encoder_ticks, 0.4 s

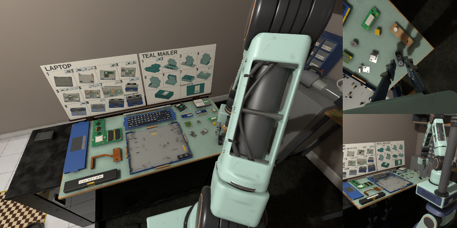R joints 28 30 -7 119 6 32 -9, 380 -233 58, 0 0 -100, -50 -87 0, 30. Torso joints 408. Base. Camera -2 117 685, 68 -16 -72, -23 -97 0
2365,2388,1972,3399,2116,2409,1947,30,408,0,0,2048

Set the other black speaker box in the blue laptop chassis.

2370,2408,1977,3399,2119,2387,1939,30,408,0,0,2048
